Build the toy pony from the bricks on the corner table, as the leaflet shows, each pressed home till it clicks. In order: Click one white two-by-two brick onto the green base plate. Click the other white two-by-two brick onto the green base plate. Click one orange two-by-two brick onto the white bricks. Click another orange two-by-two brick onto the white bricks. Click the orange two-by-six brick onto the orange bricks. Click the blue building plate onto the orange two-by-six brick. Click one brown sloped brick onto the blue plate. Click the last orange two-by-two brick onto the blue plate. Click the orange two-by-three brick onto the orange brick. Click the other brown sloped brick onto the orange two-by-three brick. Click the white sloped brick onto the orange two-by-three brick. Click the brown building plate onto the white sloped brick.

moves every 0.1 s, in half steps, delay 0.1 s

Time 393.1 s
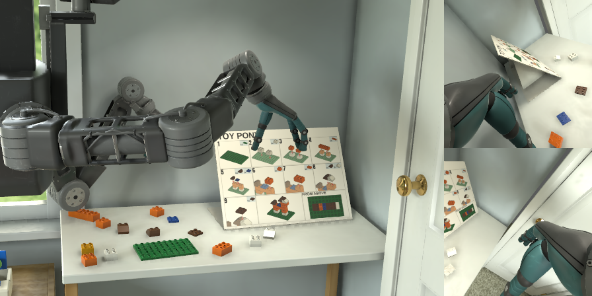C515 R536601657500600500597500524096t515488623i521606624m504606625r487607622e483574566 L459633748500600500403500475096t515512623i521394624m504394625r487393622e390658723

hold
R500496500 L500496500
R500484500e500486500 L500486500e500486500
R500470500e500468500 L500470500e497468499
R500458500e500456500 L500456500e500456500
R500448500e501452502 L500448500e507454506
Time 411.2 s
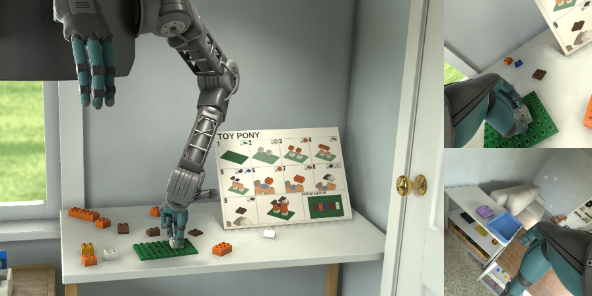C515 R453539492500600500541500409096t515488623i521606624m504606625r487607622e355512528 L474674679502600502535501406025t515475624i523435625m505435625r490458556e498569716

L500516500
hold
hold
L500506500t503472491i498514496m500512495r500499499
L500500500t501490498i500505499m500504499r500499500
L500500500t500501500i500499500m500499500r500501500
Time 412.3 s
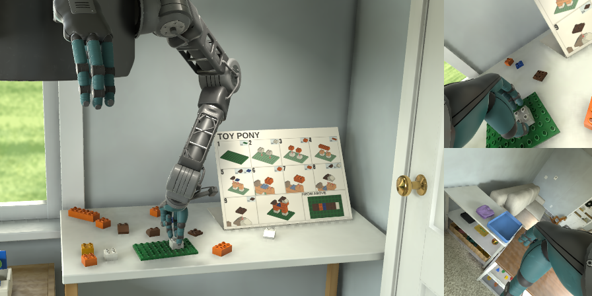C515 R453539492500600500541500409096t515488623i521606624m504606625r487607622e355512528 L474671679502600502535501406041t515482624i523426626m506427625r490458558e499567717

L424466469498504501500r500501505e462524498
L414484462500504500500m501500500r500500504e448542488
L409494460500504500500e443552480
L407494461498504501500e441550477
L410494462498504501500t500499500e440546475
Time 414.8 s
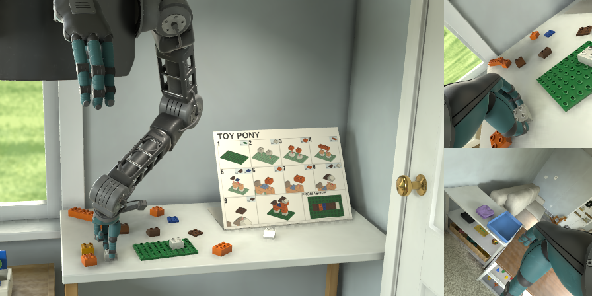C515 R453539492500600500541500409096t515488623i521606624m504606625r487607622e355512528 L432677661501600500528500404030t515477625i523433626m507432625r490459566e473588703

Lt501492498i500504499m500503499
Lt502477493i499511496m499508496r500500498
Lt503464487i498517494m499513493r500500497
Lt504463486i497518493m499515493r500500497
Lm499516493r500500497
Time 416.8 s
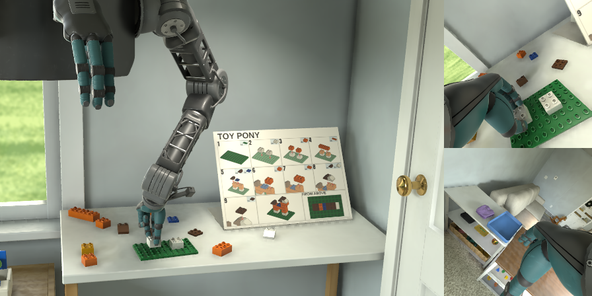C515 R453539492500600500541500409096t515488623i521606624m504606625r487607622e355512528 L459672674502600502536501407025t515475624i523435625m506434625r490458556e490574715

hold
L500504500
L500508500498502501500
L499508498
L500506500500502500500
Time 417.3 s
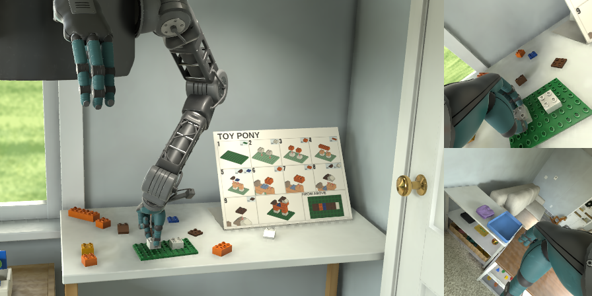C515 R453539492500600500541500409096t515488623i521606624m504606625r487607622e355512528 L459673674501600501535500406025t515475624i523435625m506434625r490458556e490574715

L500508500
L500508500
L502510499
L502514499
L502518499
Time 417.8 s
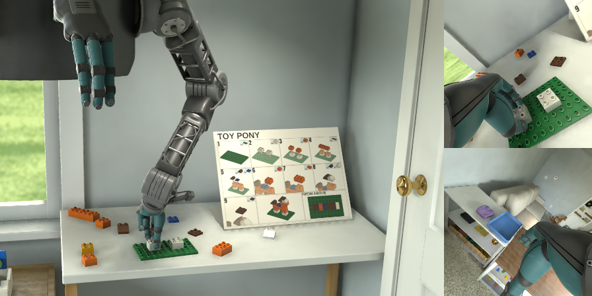C515 R453539492500600500541500409096t515488623i521606624m504606625r487607622e355512528 L459675674501600501535501406025t515475624i523435625m506434624r490458556e490575714

L502516499
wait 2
L502506499t503472491i499514496m500512496r500499499
L500500500t501490498i500505499m500504499r500500499
L500500500t500501500i500499500m500499500r500501500
L500498500t500503500i499497500m500497500r500501501
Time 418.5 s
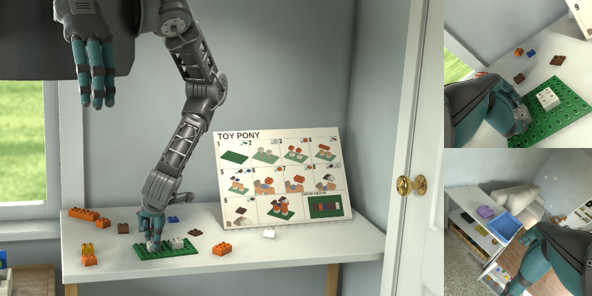C515 R453539492500600500541500409096t515488623i521606624m504606625r487607622e355512528 L459675674501600501535501406026t515475624i523434625m506434625r490457556e490575714

L500482500t500504500i499495500m500495500r500500501
L501466506500504500500t500515500i500484500m500484500r500501504
L500454529500516500500t500512500i501486500m500487500r500501505e519468522
L498454554500528500500t500507500i501492500r500502506e526456528
L495470575500534500500r500501505e543454518
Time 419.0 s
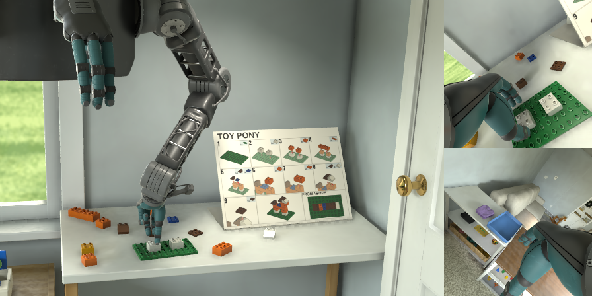C515 R453539492500600500541500409096t515488623i521606624m504606625r487607622e355512528 L459669676502600501530500405054t515488624i523420626m506420625r490459560e493572716

L495488586500534500500r500500504e550460503
L496496588500536500500e550468495
L495496590501536502500e541474494
L497498589501536502500r500500501e528478498
L495498590500534500500e523484496
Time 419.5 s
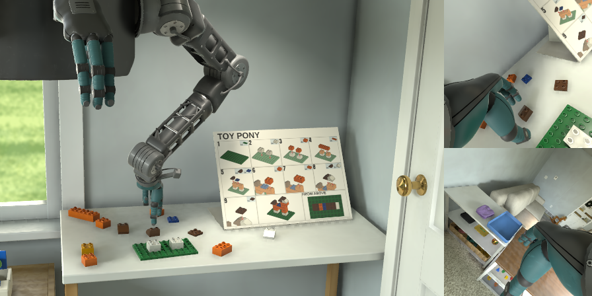C515 R453539492500600500541500409096t515488623i521606624m504606625r487607622e355512528 L458665698501600500498500400056t514489624i523418626m506418625r490459565e504562718

L494496588500534500500e514488498
L496498588500536500500e503488507
L495498590501536502500e500494504
L495496590500536500500
L497496585500536500500e492500506
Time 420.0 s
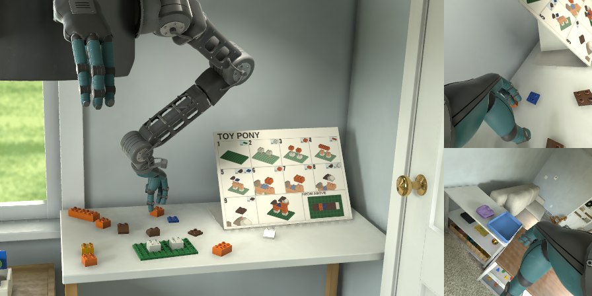C515 R453539492500600500541500409096t515488623i521606624m504606625r487607622e355512528 L456664722501600500465500406056t514489624i523418626m506418625r490460566e507559718

L493498585501534502500
L496506572500530500500
L496512559500524500500
L498516534500516500500
L500518515500508500500
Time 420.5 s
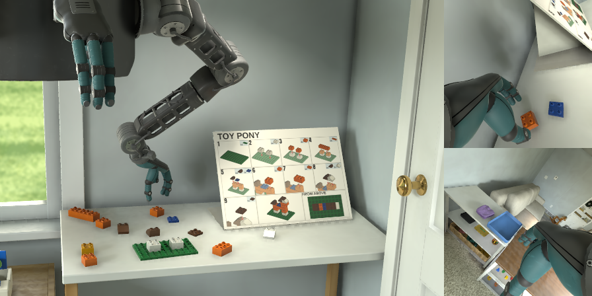C515 R453539492500600500541500409096t515488623i521606624m504606625r487607622e355512528 L455665742501600499439500420056t515489624i523418626m506418625r490460566e503559721

L501512502500504500500
L500504500
hold
hold
L500510496
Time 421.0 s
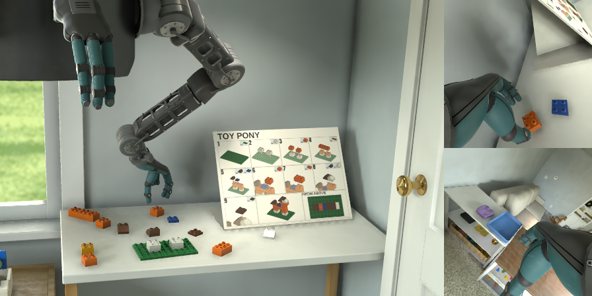C515 R453539492500600500541500409096t515488623i521606624m504606625r487607622e355512528 L455667744501600499436500423056t515489624i523418626m506418625r490460566e501561721

L499518494
L498520492500502500500
L499516494
L500510496
hold
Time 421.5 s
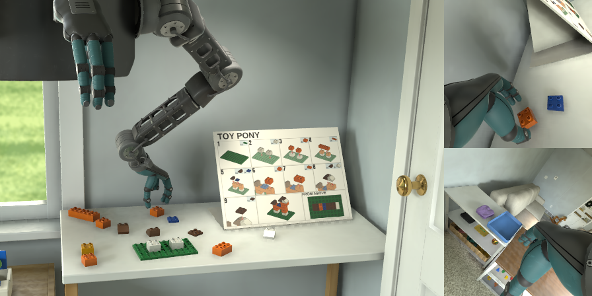C515 R453539492500600500541500409096t515488623i521606624m504606625r487607622e355512528 L455671742501600499435500424056t515489624i523418626m506418625r490460566e499563720

hold
hold
L500514500t500495500i500505500m500504501
L500528500
L499530498t500495500i500505500m500505500
L500522500t500496500i500506500m500505500
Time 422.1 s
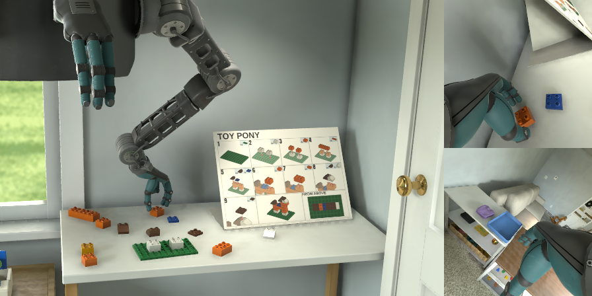C515 R453539492500600500541500409096t515488623i521606624m504606625r487607622e355512528 L455674742501600499435500424050t515486624i523422626m506421626r490460566e498565720

L501512502t500496500i500506500m500505500
Lt500496500i500506500m500505500
Lt500496500i500506500m500505500
L500500500t500496500i500506500m501505500
Lt500496500i500506500m501505500
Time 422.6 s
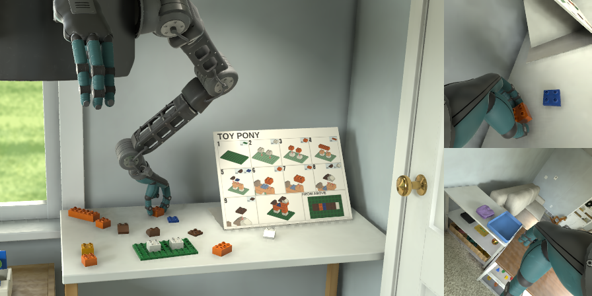C515 R453539492500600500541500409096t515488623i521606624m504606625r487607622e355512528 L455678742501600499435500424035t515480624i523431626m506428625r490460566e496566719

Lt500495500i500506500m500505500
Lt501500500i500501500m500506500
Lm500503500
Lt501485496i499509497m500506497r500500499
Lt502470491i498516495m499511495r500500497
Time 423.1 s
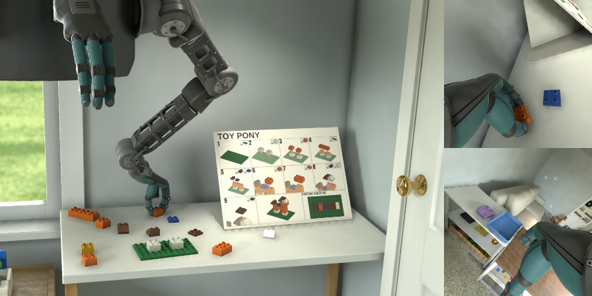C515 R453539492500600500541500409096t515488623i521606624m504606625r487607622e355512528 L455677742501600499435500424030t515480625i524435626m507435626r490460566e496566719

Lt503461485i497520492m499516492
Li497520493r500500497
L500496500r500500497
L501476497500498500500r500500497
L503456492500494500500r500500497
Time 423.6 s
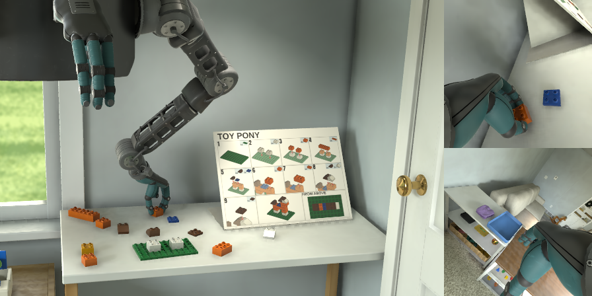C515 R453539492500600500541500409096t515488623i521606624m504606625r487607622e355512528 L455677742501600499435500424025t514476624i523436626m507435625r490459562e496566719

L511448466500478500500
L520454434500462500500t505464486r500499497
L529470410499454498500
L529488401501452497500
L528498397500450500500r500499499
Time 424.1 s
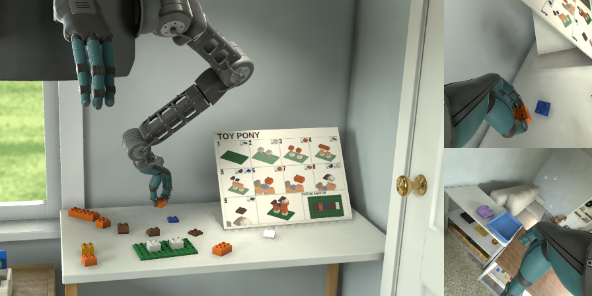C515 R453539492500600500541500409096t515488623i521606624m504606625r487607622e355512528 L459666730501600500455500410025t514476624i523436626m507435625r490459557e508559718

L529498396500452500500e534490478
L531498400500452500500e528492479
L529498399500452500500e525498478
L530498398500452500500
L529500401500454500500
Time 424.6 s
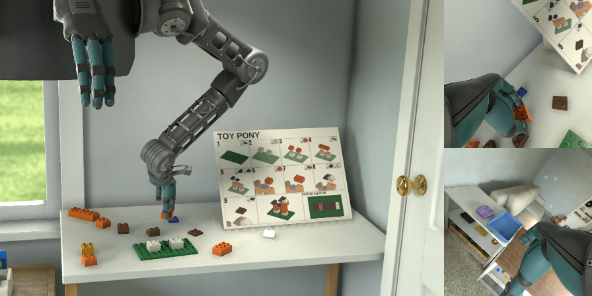C515 R453539492500600500541500409096t515488623i521606624m504606625r487607622e355512528 L467665703502600501499501400025t515476624i523436626m507435625r490458556e517557711

L529502405500456500500
L524504414500460500500
L517510442500472500500
L508516470500486500500
L502514490500494500500
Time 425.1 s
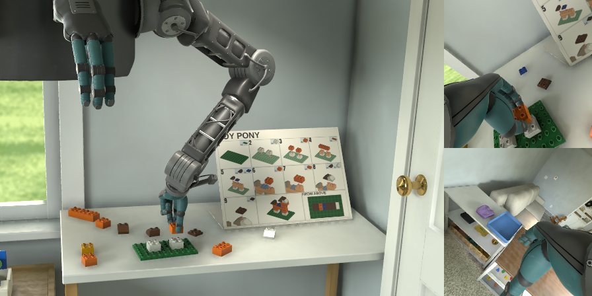C515 R453539492500600500541500409096t515488623i521606624m504606625r487607622e355512528 L474666680502600501536501407025t515476624i523436626m507435625r490458556e520560706

L501508497
hold
hold
L500500500
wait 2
L498504501499500498500
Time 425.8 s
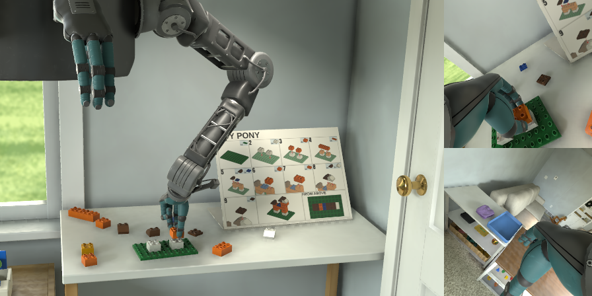C515 R453539492500600500541500409096t515488623i521606624m504606625r487607622e355512528 L474668679501600501538501408025t515476624i523436626m507435625r490458556e519561706

L497508499500500496500
L497508499
L500506500
L503508501
L500508500
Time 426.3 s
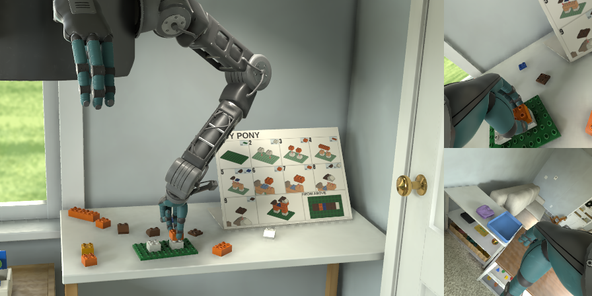C515 R453539492500600500541500409096t515488623i521606624m504606625r487607622e355512528 L474670679503600501538500408025t515476624i523436626m507435625r490458556e518563706

L499510498
L499512498
L499514498
L502514499
L502512499
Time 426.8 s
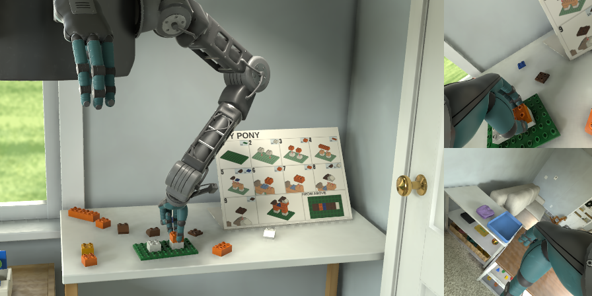C515 R453539492500600500541500409096t515488623i521606624m504606625r487607622e355512528 L474671679503600502538500408025t515476624i523436626m507435625r490458556e517564705

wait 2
L499506498t502481495i499511497m499508497
L499500498t500501500i500501500m500501500e494502505
Lt500502500i500498500m500498500
Lt500503500i499496500m500496500
L500500500t500508500i500487500m500490500r500501502
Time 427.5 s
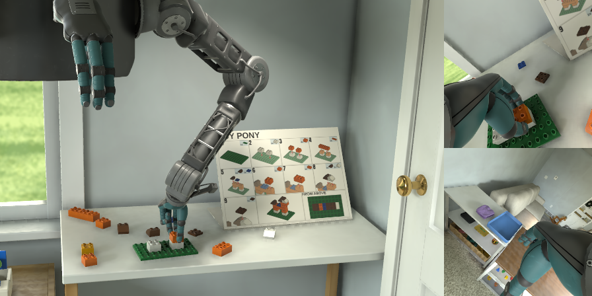C515 R453539492500600500541500409096t515488623i521606624m504606625r487607622e355512528 L474671679503600501538500408030t514479624i523434626m507434625r490458556e517564706

L500496500t500514500i500481499m500482500r500501505
L499482503t500509500i500487499m500487500r500502506
L495468504t501503500i500495499m500494500r500501506
L475456518500492500500r500501504
L453456532500484500500r500500503
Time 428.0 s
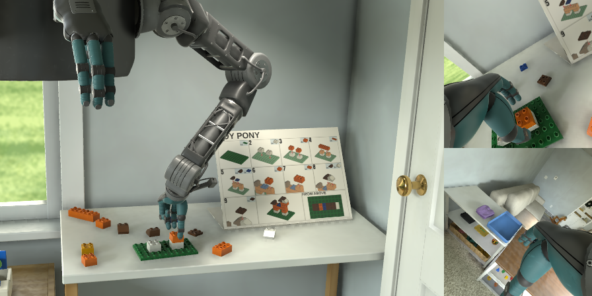C515 R453539492500600500541500409096t515488623i521606624m504606625r487607622e355512528 L473667680504600501539500408057t515490624i523417625m507417625r490460564e518562706

L433472546500482500500t500499500
L424492550498482501500
L417502554499480503500
L419502555501480502500e459500536
L419502555500480500500
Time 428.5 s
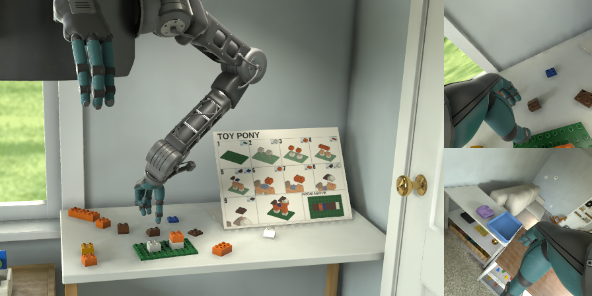C515 R453539492500600500541500409096t515488623i521606624m504606625r487607622e355512528 L454662692503600501554500416056t515489624i523418625m507417625r490460566e515558712

L419502555498480501500
L421502554498480501500e473502519
L419502555499480503500e482508508
L420504552499480503500e477510508
L422504551498480501500e472510511
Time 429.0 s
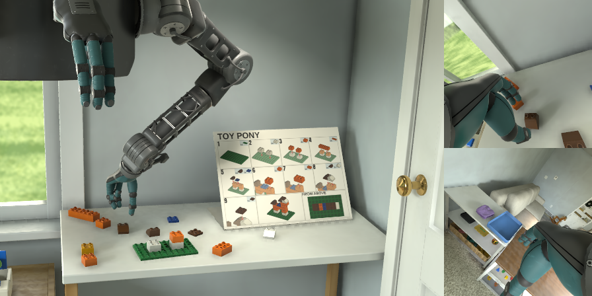C515 R453539492500600500541500409096t515488623i521606624m504606625r487607622e355512528 L432663707502600500569499427056t515489624i523418625m507417625r490460566e506558719

L433508546500484500500e473512508
L448514535501486502500e473512508
L472518520
L489518509500496500500
L498512501
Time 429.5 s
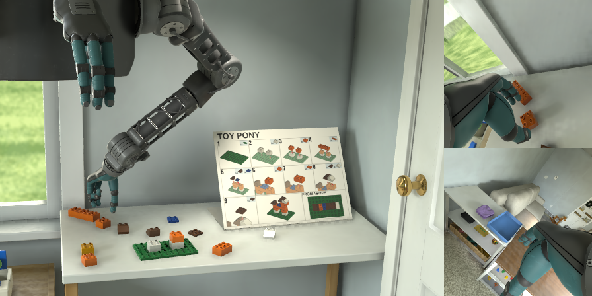C515 R453539492500600500541500409096t515488623i521606624m504606625r487607622e355512528 L419667716502600500577499436056t515489624i523418625m507417625r490460566e499561722

hold
hold
L500514500t500495500i500505500m500505500
L497528499
L495538498t500495500i500505500m500505500
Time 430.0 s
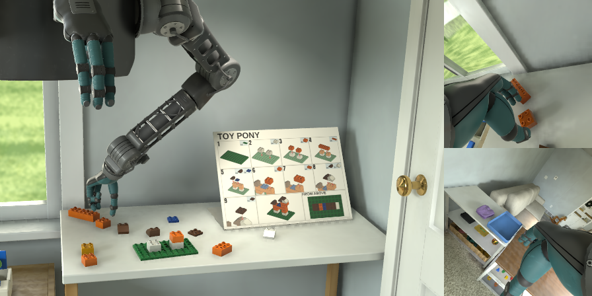C515 R453539492500600500541500409096t515488623i521606624m504606625r487607622e355512528 L418670716502600500577499437051t515486624i523420625m507420625r490460566e497563721

L495540498498498501500t500496500i500505500m500505500
L497534499t500496500m500505500
L500522500t500496500i500504500m500505500
L500510500t500496500i500504500m500505500
Lt500496500i500504500m500505500
